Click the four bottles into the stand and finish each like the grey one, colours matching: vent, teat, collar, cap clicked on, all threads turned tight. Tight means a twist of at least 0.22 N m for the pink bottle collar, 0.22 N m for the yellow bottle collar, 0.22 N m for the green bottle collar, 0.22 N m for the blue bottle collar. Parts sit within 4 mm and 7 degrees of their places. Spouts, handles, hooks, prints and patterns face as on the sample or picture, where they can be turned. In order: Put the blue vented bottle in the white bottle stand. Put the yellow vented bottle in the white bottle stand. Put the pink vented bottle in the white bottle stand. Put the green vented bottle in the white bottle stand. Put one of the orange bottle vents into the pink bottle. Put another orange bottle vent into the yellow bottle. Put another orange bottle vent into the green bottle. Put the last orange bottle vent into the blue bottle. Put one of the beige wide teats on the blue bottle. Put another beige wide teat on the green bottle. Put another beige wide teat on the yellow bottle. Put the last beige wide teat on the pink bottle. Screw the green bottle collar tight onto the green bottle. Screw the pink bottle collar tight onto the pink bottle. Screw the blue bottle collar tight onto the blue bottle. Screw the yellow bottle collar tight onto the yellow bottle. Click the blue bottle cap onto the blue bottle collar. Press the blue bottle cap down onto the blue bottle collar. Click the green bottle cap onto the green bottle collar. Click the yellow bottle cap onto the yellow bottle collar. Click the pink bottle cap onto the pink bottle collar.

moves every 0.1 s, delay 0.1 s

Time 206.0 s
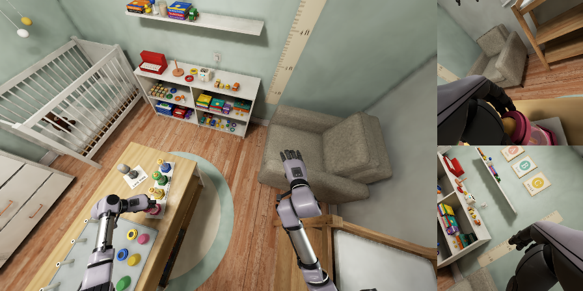C561 R578659313530582549482455587096t515488623i526605624m505606625r484606622l460602603e581648191 L400720275502600503401502486049t515490625i523426626m505426626r489459563l473461557e411645207

L500500498500548501500
L500500498500548501500
L500500499499549502500
L500499499499547502500
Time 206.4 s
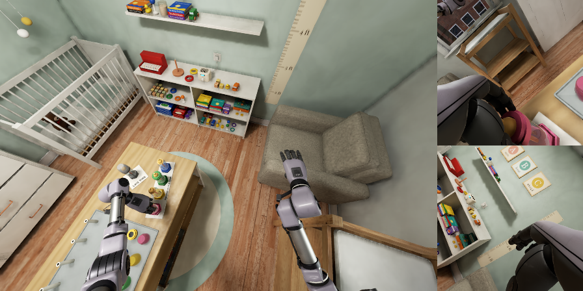C561 R575661314530582549482455587096t515488623i526605624m505606625r484606622l460602603e578650192 L397722275502600504416500554049t515490625i523426626m505426625r489459563l473461557e415645227

L500499499499540501500
L500499500499531501500
L501499500499517501500
hold
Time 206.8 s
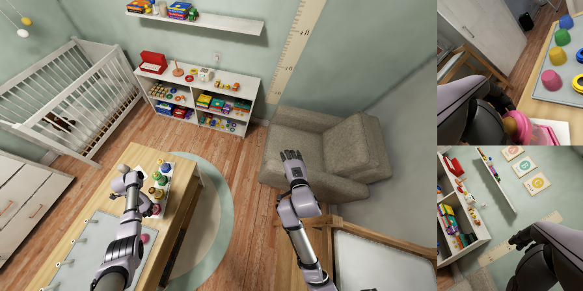C561 R578659313530582549482455587096t515488623i526605624m505606625r484606622l460602603e581648191 L399720274503600503447499585049t516491625i523426626m505427625r489459563l473461557e425643232

L501500500499501501500
hold
hold
Lt499496500m500501500
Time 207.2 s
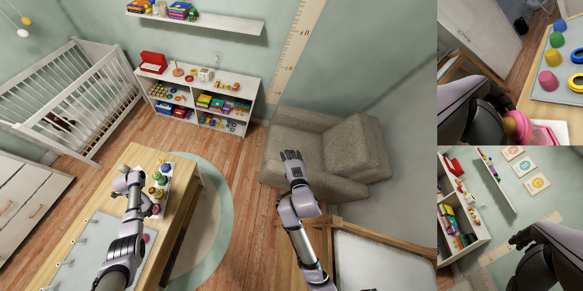C561 R578659313530582549482455587096t515488623i526605624m505606625r484606622l460602603e581648191 L399720274502600502448500585050t516492625i523426626m505426626r489459563l473461557e426643233

Lt500499500
Lt500501500m500499500
Li500499500
Lt500501500i500498500m500499500
Lm500498500
Lt499503500i500496500m500496500
Lt499505500i501493500m500492500r500500501l500500501
Li501491500m500491500r500501502l500501502
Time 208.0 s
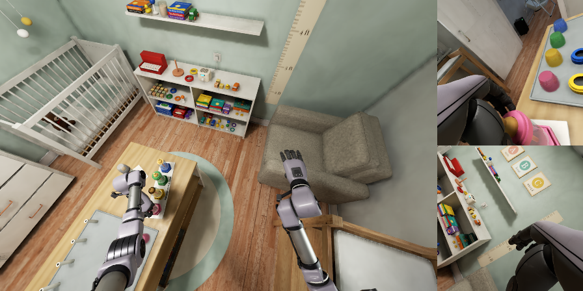C561 R575661314530582549482455587096t515488623i526605624m505606625r484606622l460602603e578650192 L397721275502600502448500585056t516494625i523423626m505423625r489459563l473461557e423644234

Lt499501500
Lt499498500r500500502
Lt499497500r500500501l500500501
L500500500500498500500t500496500
L500500500500488500500
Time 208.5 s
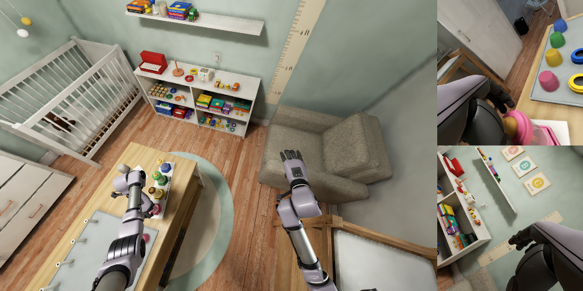C561 R575661314530582549482455587096t515488623i526605624m505606625r484606622l460602603e578650192 L397721275502600502448500585065t515495625i524415626m505415625r489460566l473462559e423644234

L499500500499475500500t500497500
L499499500499460499500
L499499500499450498500
L499500500499444498500
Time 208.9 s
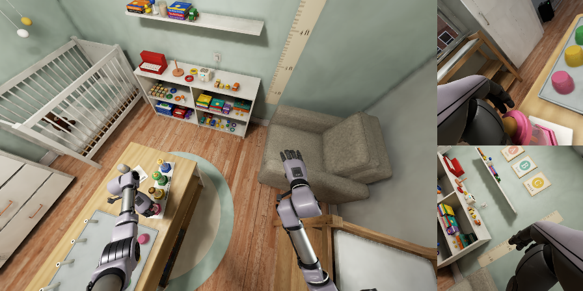C561 R575661314530582549482455587096t515488623i526605624m505606625r484606622l460602603e579650192 L397721275502600502416500555062t515492625i524415626m505415625r489460566l473462559e414644226

L500500500499445498500
L500499500499444498500
L500499500500444498500
L500499500500444498500
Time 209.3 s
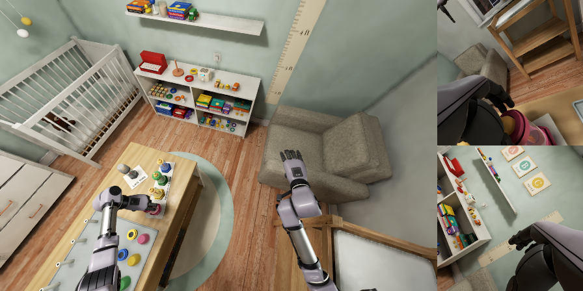C561 R575661314530582548482455587096t515488623i526605624m505606625r484606622l460602603e579650192 L396721275502600501403502477062t515492625i524415626m505415625r489460566l473462559e406646203

L500500500500445498500
L500500500500443499500
L501500500500445499500
L501499501500446499500
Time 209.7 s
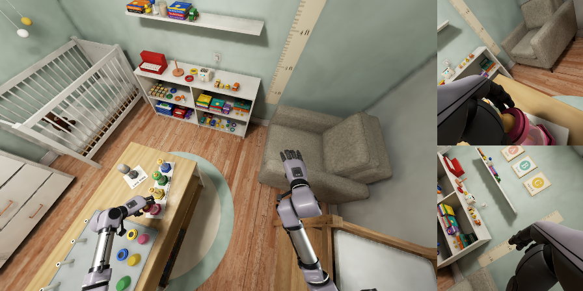C561 R575661314530582548482455587096t515488623i526605624m505606625r484606622l460602603e579650192 L396721275503600500451502413062t515492625i524415626m505415625r489460566l473462559e410648182

L500499501500447499500
L501499501499447500500
L501500501499447500500
L501500502499446500500
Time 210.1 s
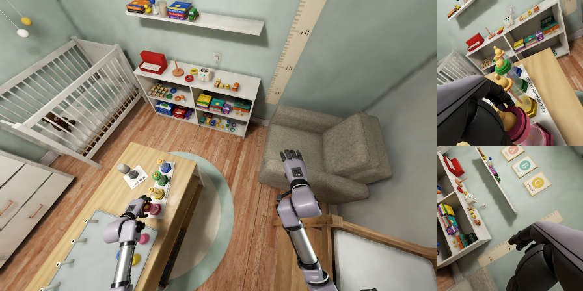C561 R575661314530582548482455587096t515488623i526605624m505606625r484606622l460602603e578650192 L396721275505600501517500401062t515492625i524415626m505415625r489460566l473462559e424651177

L500500501499445500500
L500499502498444501500
L500499502498444501500
L500499502498444500500
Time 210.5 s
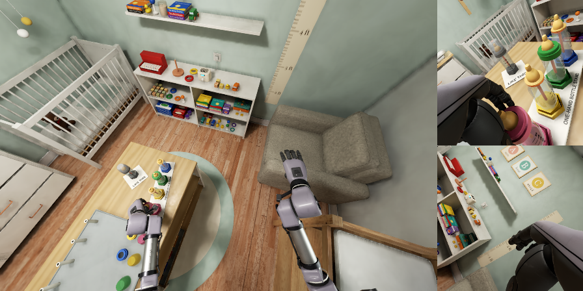C561 R575661314530582549482455587096t515488623i526605624m505606625r484606622l460602603e578650192 L396721276505600502583497444062t515492625i524415626m505415625r489460566l473462559e441656185

L500499501498445500500
L500499501497444500500
L501499501497443499500
L500499501497445499500
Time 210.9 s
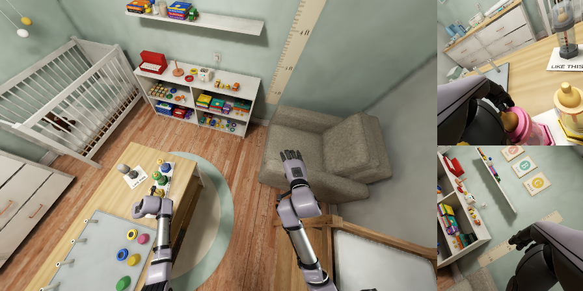C561 R575661314530582549482455587096t515488623i526605624m505606625r484606622l460602603e578650192 L396721276503600504595496532062t515492625i524415626m505415625r489460566l473462559e446655210

L500499501497445499500
L500498501497444499500
L499498501497444498500
L499498501497453498500
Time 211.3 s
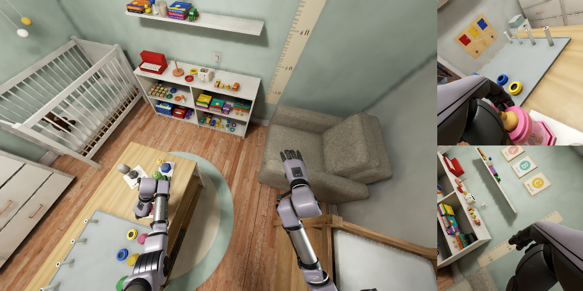C561 R575661314530582549482455587096t515488623i526605624m505606625r484606622l460602603e578650192 L396721276502600504551496586062t515492625i524415626m505415625r489460566l473462559e440651225

L499498500498462499500
L500499500499478499500
L500499500499491499500
hold
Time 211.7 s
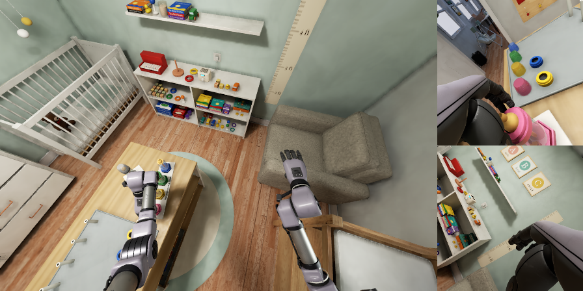C561 R575661314530582549482455587096t515488623i526605624m505606625r484606622l460602603e578650192 L396721276502600503498497600062t515492625i524415626m505415625r489460566l473462559e432646234

hold
L500500500t500501500m500501500
Lt500497500i500503500m500505500
hold
Li500504500m500505500
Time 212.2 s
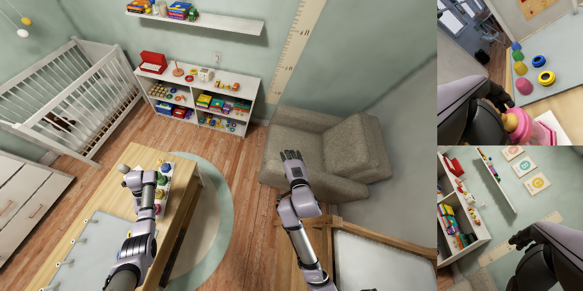C561 R575661314530582549482455587096t515488623i526605624m505606625r484606622l460602603e578650192 L396721276502600502497498600057t515490625i524417626m505419626r489460566l473462559e431646234

Lt500496500i500504500m500505500
Li500504500m500505500
Lt500496500i500505500m500501500
Lt500496500i499505500
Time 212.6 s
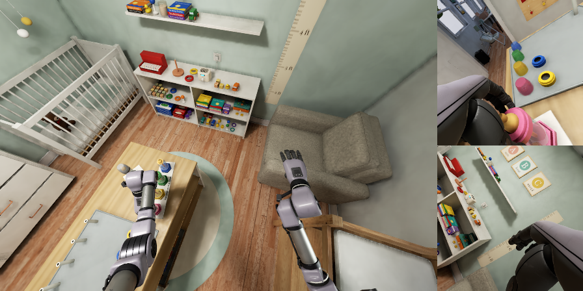C561 R575661314530582549482455587096t515488623i526605624m505606625r484606622l460602603e578650192 L396721276502600502497498600050t515487625i523421626m505421626r489460566l473462559e431646234

Lt500498499i500501499m500503499
Lr500500498l500500498
L500500500500501500500
L500500500501509500500t500498500r500500498l500500498
L500500501501520501500r500500498
L500501500501533501500i500502500
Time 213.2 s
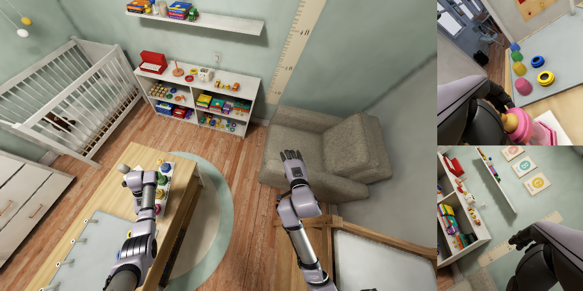C561 R575661314530582549482455587096t515488623i526605624m505606625r484606622l460602603e578650192 L396721276503600502502498600050t515487624i523421625m505422625r489460564l473462557e432647234

L500501500501543501500l500500499
L500501500501548502500m500502500
L500501501501549502500
L500501501501550502500
